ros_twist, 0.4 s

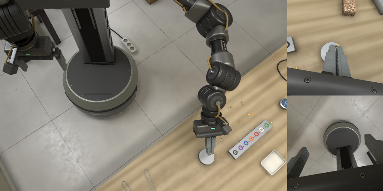R 457 0 1115, 0 0 -100, 0 -100 0, 110. L 683 538 875, 70 6 -71, 9 -100 0, 2. Camera 827 292 1746, -39 1 -92, 3 100 0

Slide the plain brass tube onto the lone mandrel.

right_twist: {linear: {x: 0.000, y: 0.000, z: 0.000}, angular: {x: 0.00, y: 0.00, z: 0.00}}
right_gripper: {position: 0.110}
left_twist: {linear: {x: 0.001, y: 0.000, z: -0.017}, angular: {x: 0.00, y: 0.00, z: 0.00}}
left_gripper: {position: 0.000}
